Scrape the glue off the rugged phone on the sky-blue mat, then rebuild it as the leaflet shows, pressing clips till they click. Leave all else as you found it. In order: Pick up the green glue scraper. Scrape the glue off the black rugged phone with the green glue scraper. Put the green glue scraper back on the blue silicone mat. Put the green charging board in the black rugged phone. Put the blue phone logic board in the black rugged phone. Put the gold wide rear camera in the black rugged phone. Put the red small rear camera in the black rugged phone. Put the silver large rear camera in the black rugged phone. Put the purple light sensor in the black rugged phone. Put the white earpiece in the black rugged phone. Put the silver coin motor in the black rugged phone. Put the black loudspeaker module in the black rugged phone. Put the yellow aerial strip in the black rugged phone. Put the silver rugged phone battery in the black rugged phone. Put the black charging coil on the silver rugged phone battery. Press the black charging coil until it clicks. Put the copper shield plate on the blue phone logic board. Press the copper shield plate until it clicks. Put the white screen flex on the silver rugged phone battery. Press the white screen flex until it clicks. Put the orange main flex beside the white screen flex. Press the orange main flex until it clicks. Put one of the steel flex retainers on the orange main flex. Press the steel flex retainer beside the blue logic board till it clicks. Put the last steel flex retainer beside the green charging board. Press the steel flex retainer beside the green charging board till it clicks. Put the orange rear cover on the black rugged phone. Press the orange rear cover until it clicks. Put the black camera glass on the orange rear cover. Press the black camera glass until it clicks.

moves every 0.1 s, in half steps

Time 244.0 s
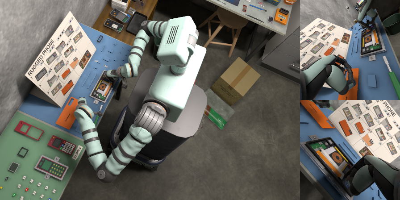C567 R505868424500600500406500533000t517537567i515540605m505537563e554824487 L470860378500600500529500404000t515465588i518457589m505463551e504817288

R503484501 Li499497502m500500502
R503478501 Lt500499499i500502499m500501504
R504478500 Lt502486491i502513490m500501505
Lt505477482i505521480m500500502
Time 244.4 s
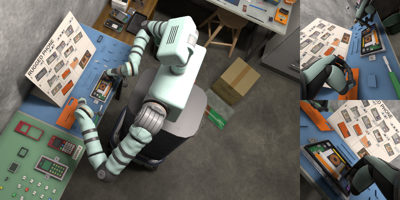C567 R505865424500600500406500533000t517537567i515540605m505537563e554824487 L470860378500600500529500404000t514465587i517457589m505463555e504817288

Lt505478482m500499499
Lt504482486i505516486m500500498
Lt503486490i504513490m500500498
R500498496 Lt502490493i503510493m500500498
R497496484 Lt502494496i502507496m500500498
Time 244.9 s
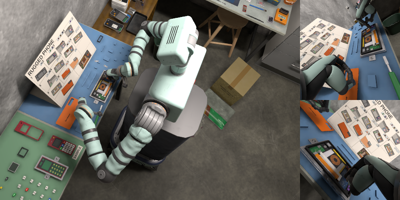C567 R505865423500600500406500533000t517537567i515540605m505537563e553824486 L470860378500600500529500404000t514465588i516457589m505463552e504817288

R495498467500504500500e483516466 Lt501499499i501502499m500499498
R493502449501508502500e480526443 Lt501503501i501498501m500499498
R491504443501508502500e485528435 Lt500503501i500497502m500499501
R494506455500506500500e489518450 Li500498501m500501503
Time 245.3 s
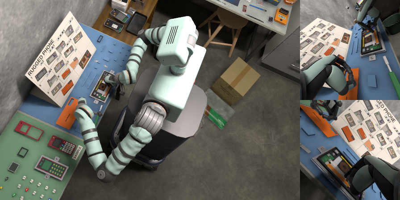C567 R502866413500600501407500538000t517537567i515540605m505537563e550829475 L470860378500600500529500404000t514467588i517455591m505462552e504817288

R497508473498504501500 Lt502491495i502508494m500501505
R500504489498502501500 Lt504481487i505518485
R502498499 Lt505476480i506521480m500500501
Lt504480484i505518484m500500498
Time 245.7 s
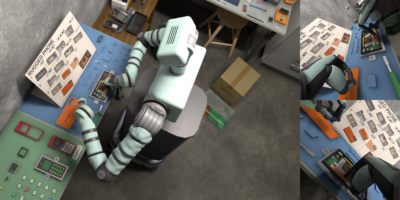C567 R502867411500600500408500539000t517537567i515540605m505537563e549830472 L470860378500600500529500404000t515465588i516457589m506463555e504817288

Lt503484488i504515488
R503498501 Lt503488491i504512491m500500498
R503500501 Lt502492494i503508494m500500498
R503502501 Lt501497497i502504497m500500498
R503502501 Lt500501499i501500500m500499498
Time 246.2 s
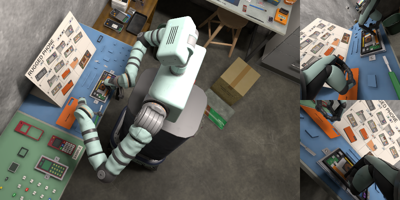C567 R502867410500600500408500539000t517537567i515540605m505537563e549830472 L470860378500600500529500404000t515465588i516457589m506463552e504817288

R503504503 Lt499504501i500497502
R503506501 Lt499503501m500500502
R503508501 Lt500498499i500501499m500501504
R503512501 Lt503486491i503513490m500501505
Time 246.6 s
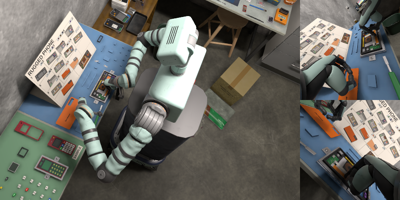C567 R502868411499600500408499539000t517537567i515540604m505537563e549830472 L470860378500600500529500404000t514467588i517455591m506463553e504817288

R503516501 Lt505477482i505521480m500500502
R504518500i499501500 Lt505478483m500499499
R506520499i499502501 Lt504482486i505516486m500500498
Ri499503501 Lt503486490i504513490m500500498
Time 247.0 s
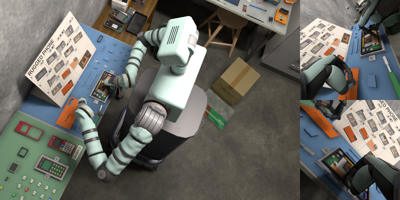C567 R501869411498600500408499539000t517537567i515538604m505537563e549830472 L470860378500600500529500404000t514465588i516457589m506462554e504817288

R508516499 Lt502490493i503510493m500500498
R508508499 Lt502494496i502506496m500500498
R506500499i499504501 Lt501499499i502502499m500500498
R504492500i499504501e497498499 Lt500503501i501498502m500499498
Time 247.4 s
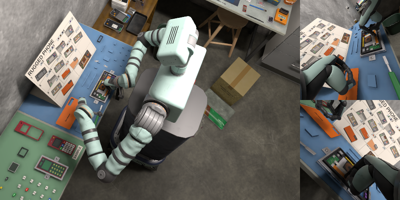C567 R502869411499600500408500539000t517537567i515540604m505537563e550831472 L470860378500600500529500404000t514465588i516457589m506463552e504817288

R504486500 Lt500503501i501497502m500499501
Ri499503501 Lm500500503
Ri500502501 Lt501492495i501508494m500501505
Ri500501500 Lt504481487i504518485
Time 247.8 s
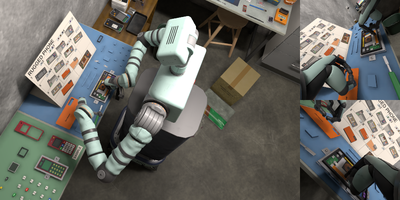C567 R502867411500600500408500539000t517537567i514541605m505537563e549830472 L470860378500600500529500404000t515466588i516456590m506463554e504817288

Ri500499500 Lt505476480i506521479m500500501
R501494502 Lt504480484i505518484m500500498
R501486502 Lt503484488i504515488
R503476507500498500500 Lt503488491i504512491m500500498
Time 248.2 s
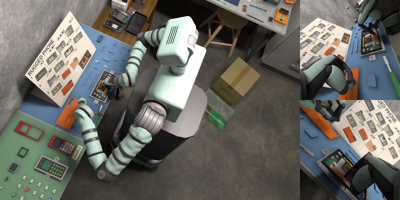C567 R502866411500600500408500539000t517537567i514541605m505537563e549830472 L470860378500600500529500404000t515464588i516457590m506463554e504817288

R505468522500492500500 Lt502492494i503508494m500500498
R505468546500482500500 Lt501497497i502504497m500500498
R508478573500470500500e500432605 Lt500501500i501499500m500500498
R507490593500458500500e513404630 Lt500503501i500497502m500499499
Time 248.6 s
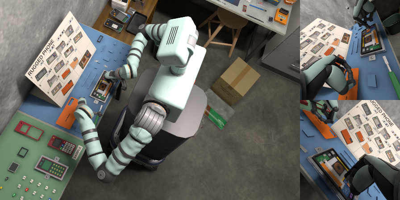C567 R503860420500600500404500526000t517537567i514540605m505537563e550823485 L470860378500600500529500404000t515465588i518457589m506463551e504817288

R508496603500446500500e536386635 Lm500500502
R509496607500438500500e557378621 Lt500498499i500502499m500500504
R509496607499436498500e568376601 Lt502486491i503514490m500501504
R508496603499442498500e565386574 Lt505477482i505521480m500500502
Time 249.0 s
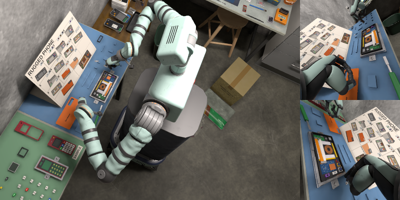C567 R505860440500600500401500489000t517537567i514540605m505537563e561798511 L470860378500600500529500404000t515466588i517456590m506463554e504817288

R506496595500454500500e554402549 Lt505478482m500499499
R506496578500466500500 Lt504482486i505516486m500500498
R503496553500478500500 Lt503486489i504513489m500500498
R502498530500488500500 Lt502490493i503510493m500500498
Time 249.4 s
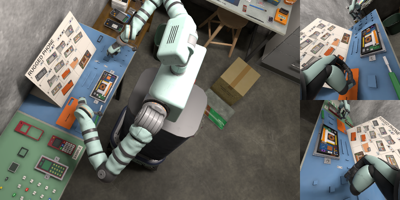C567 R506860459500600500409500458000t517537567i514540605m505537563e570781518 L470860378500600500529500404000t514464588i516457589m506463553e504817288

R501498513 Lt502494496i502506496m500500498
Lt501498499i501502499m500500498
Lt500503501i500497501m500499498
Lt500503501m500499501
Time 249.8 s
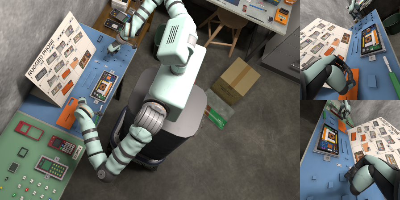C567 R506860461500600500411500455000t517537567i514540605m505537563e571780519 L470860378500600500529500404000t514466588i516456590m506462551e504817288

Li500498501m500500503
Lt502492495i502509495m500501505
R503498497 Lt504481487i505518486
R503500497 Lt505476481i506521480m500500501
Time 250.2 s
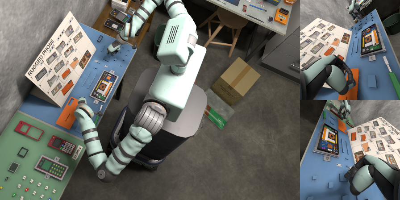C567 R506860461500600500411500455000t517537567i514540605m505537563e571780519 L470860378500600500529500404000t515466588i516457589m506463554e504817288

Lt504480484i505518484m500500498
Lt504484487i505515487
Lt503488491i504512491m500500498
Lt502492494i503508494m500500498
Rt500500506i499506502 Lt501496497i502504497m500500498
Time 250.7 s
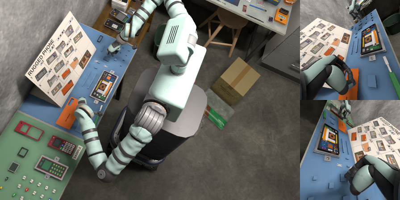C567 R506860461500600500411500455000t517537568i514541605m505537563e571780518 L470860378500600500529500404000t515465588i516457590m506463552e504817288

Rt499494523i498521504 Lt500501500i501500500m500500498
Rt497475535i498537502 Lt500503501i500497502m500499499
Rt496459529i499540497 Lt500503501m500500502
Rt497462514 Lm500500504
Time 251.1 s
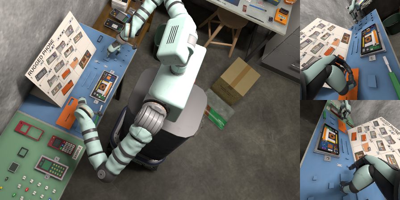C567 R506860461500600500411500455037t514508605i512578607m505537563e571780518 L470860378500600500529500404000t515467589i517454591m506462552e504817288

Rt498474501 Lt500500501i500501500m500501504
Rt499487498 Lt500499500m500500503
Lt500498500i500502499m500500502
Ri501505499 Lt500498500i500502499
Lt502488494i502511493m499500502
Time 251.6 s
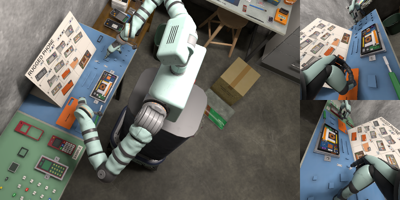C567 R506860461500600500411500455060t512489603i513586605m505537563e571780518 L470860378500600500529500404000t515466589i517456591m506463556e504817288

Lt504479485i504519484m500500501
R501498497500498500500t500502501i499495501 Lm500500498
R495502493500492500500t500508501i499489497 Lt503485489i504514489
R487508486500482500500t501510498i500485490 Lt502489493i503510493
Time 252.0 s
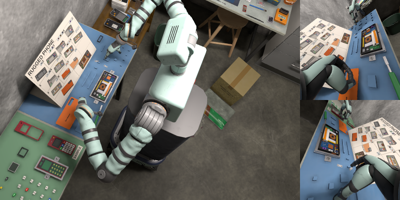C567 R505861460500600500412500453056t512491604i512582605m505537563e569780518 L470860378500600500529500404000t515464589i516457590m506463555e504817288

R475522474500464500500t500512494i500487487 Lt501494496i501506496m500500498
R464534461499448498500i501490490 Lt500499499i501502499m500500498
R461536460499448498500i501490496 Lt500502500i500498500m500500498
R463534466500454500500t496498492i501490499 Lt500502500m500499499
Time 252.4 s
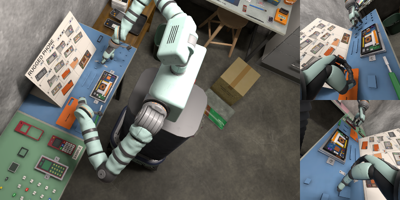C567 R498868453501600499432500427030t513509606i513566592m505537563e549774511 L470860378500600500529500404000t515466589i517456591m506463553e504817288

R477524482501470502500i501488500 Lm500500502
R489512496501488502500t499499488i501490500 Lt501497498i501503498m500500503
R504504498500496500500t501507492i501495500 Lt503486490i503514490m500501503
Rt501510495i500497500 Lt505478482i505520481m500500501
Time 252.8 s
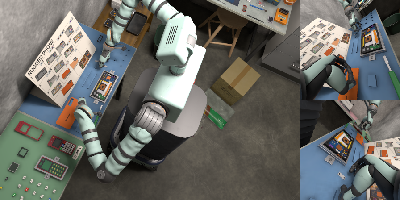C567 R494872451500600499443500418025t513508594i515554592m505537563e535767500 L470860378500600500529500404000t515466588i517456590m506463555e504817288

R504498500t501510498i500498500 Lt504480484i504518484m500500498
Rt501509499 Lt503484488i504515488
Rt501511500 Lt503488492i504511492m500500498
Rt500502499i501496498 Lt502492495i503508495m500500498
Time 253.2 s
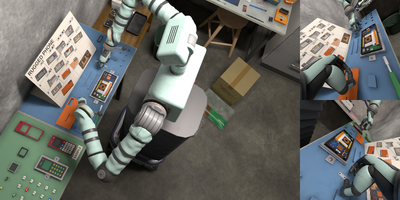C567 R495872451500600500443500418010t514522591i515552592m505537563e534767500 L470860378500600500529500404000t514464588i516457590m506463553e504817288

Rt501509496i503488494m500500498 Lt501497498i502503498m500500498
Rt500499500i500501500m499500500 Lt500502500i501499500m500500498
R504500500t500502501m500500501 Lt500503501i500497501m500499499
R506502498t500501501m500500501 Li499498501m500500502
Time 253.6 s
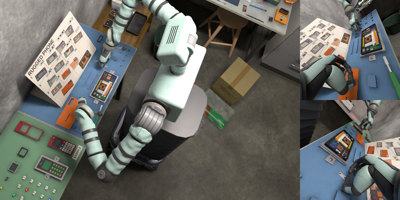C567 R495872451500600500443500418004t515526590i517547590m505537562e535768500 L470860378500600500529500404000t514466588i517456590m506463551e504817288

R507504497 Lt500498499i500502499m500500504
R509508496t500501500 Lt503486491i503513491m500501504
R507512497 Lt505477482i505521481
R506512498501500502500 Lt505478482m500500499
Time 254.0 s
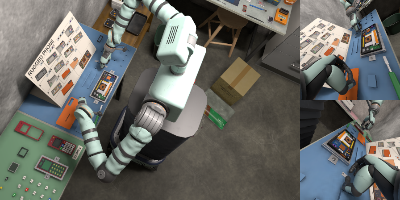C567 R496874450501600500443500418005t515527590i515552591m505537563e536771501 L470860378500600500529500404000t514465588i516457589m506463555e504817288

R504510498 Lt504482486i505517486m500500498
R502506499 Lt503486489i504514489m500500498
R502502499 Lt502490492i503510492m500500498
Lt502494495i502506495m500500498
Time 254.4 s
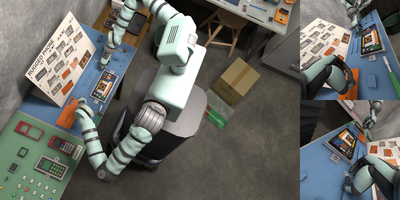C567 R496876450500600500443500418005t515527590i515552591m505537563e537774502 L470860378500600500529500404000t514464588i516457590m506463553e504817288

Lt501499498i502502498m500500498
Lt500503501i500497502m500499498
Lt500503501m500499500
Rt500504500i500495500 Li500498501m500500503
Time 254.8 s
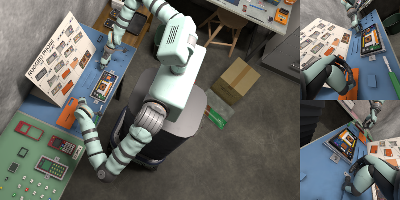C567 R496876450500600500443500418005t515527590i515552591m505537563e537774502 L470860378500600500529500404000t514466588i517455590m506462551e504817288

Lt502492495i502509494m500501505
Rt500504500i501495500 Lt504481487i504518485
Rt500503500i501495500 Lt505477481i506521480m500500501
Rt500500499i500499499 Lt504480484i505518484m500500498
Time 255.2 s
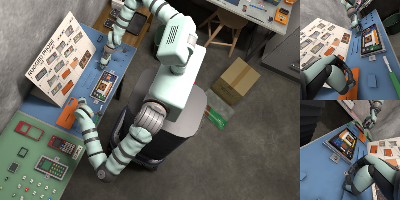C567 R496876450500600500443500418000t515530591i516548592m505537563e537774502 L470860378500600500529500404000t515465587i516457589m506463555e504817288

Rt500501498i500498498m500500498 Lt504483488i505515488
R504496500t500503498i500497498m500500497 Lt503487491i504512491m500500498
R504486498i500497499 Lt502492494i503508494m500500498
R505474491m500500497 Lt501496497i502504497m500500498
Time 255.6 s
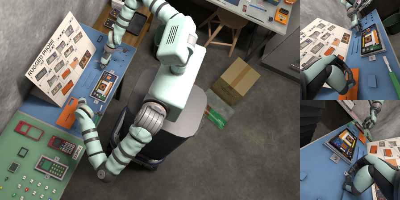C567 R496875450500600500443500418000t515530590i515547591m505537560e538773502 L470860378500600500529500404000t515465588i516457590m506463553e504817288

R509464474500496500500t500503499 Lt500501500i501500500m500500498
R518466451500494500500m500500498 Lt499503501i500497502m500499499
R527476427500492500500 Lt500503501m500499502
R531488415500490500500e499550494 Lt500498499i500502499m500500504
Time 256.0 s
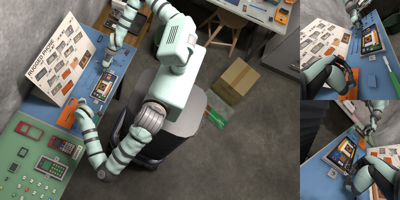C567 R499869440500600500447500415000t515530591i515547592m505537558e541777505 L470860378500600500529500404000t514467588i517455591m506463552e504817288

R529494411500490500500 Lt503486491i503513490m499500504
R525500422498490501500 Lt505477482i505521480
R520506446498494501500 Lt505478482m500500499
R513506470500496500500 Lt504482486i505516486m500500498
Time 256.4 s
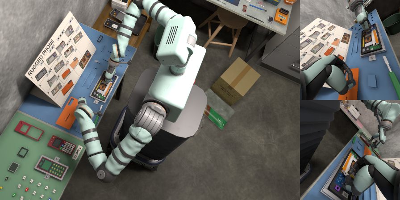C567 R504870424500600500452500412000t515530591i515547592m505537557e539786501 L470860378500600500529500404000t514465588i516457589m505463555e504817288

R508502488 Lt503485489i504513489m500500498
R504498498498500501500 Lt502490493i503510493m500500498
Lt502494496i502506496m500500498
Lt501498499i502502499m500499498
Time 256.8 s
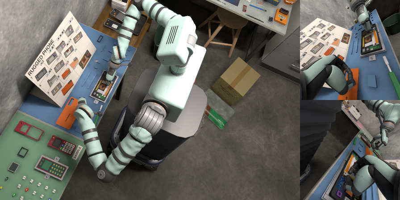C567 R505870422500600500453500412000t515530591i515547592m505537557e539788501 L470860378500600500529500404000t514465588i516457590m505463552e504817288

Lt500503501i501497501m500499498
Lt500503501m500500501
R503498501 Lm500501503
Lt502492495i501509495m500501505
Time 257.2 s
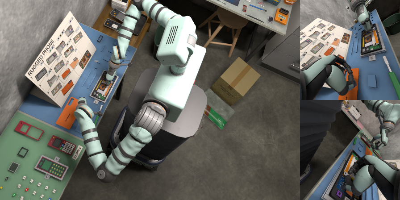C567 R505870422500600500453500412000t515530591i515547592m505537557e539788501 L470860378500600500529500404000t514467589i517454591m505462552e504817288

Lt504481486i504518485
Lt505476480i506521480m500500501
Lt504480484i505517484m500500498
Lt503484488i504515488
R500500500501502502500 Lt503488491i504512491m500500498
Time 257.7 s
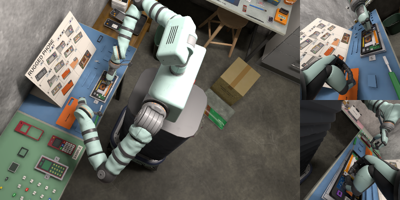C567 R505870422500600500453500412000t515530591i515547592m505537557e539788501 L470860378500600500529500404000t515465588i516457590m505463554e504817288

R500502500 Lt502492494i503508494m500500498
R502502499501502502500 Lt501496497i502504497m500500498
R502502499 Lt500501499i501499500m500499498
Lt499504501i500497502
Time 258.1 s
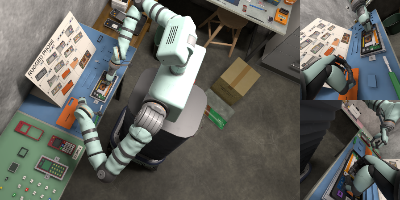C567 R504871422499600500451500413000t515530591i515547592m505537557e540790501 L470860378500600500529500404000t515465588i518457589m505463552e504817288

Lm500500502
R503498501 Lt500499499i500502499m500501504
Lt503486491i503513490m500501505
Rt500502499i500498499 Lt505477482i505521480m500500502
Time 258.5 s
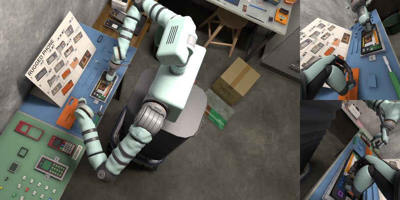C567 R504871422499600500451500413000t515530591i515547592m505537557e540790501 L470860378500600500529500404000t515466587i517457589m505463555e504817288

Rt500501500i500499500 Lt505478483m500499499
Rt500499500i500501500 Lt504481486i505516486m500500498
Lt503485490i504513490m500500498
Rt500497500i500503500 Lt502490493i503510493m500500498
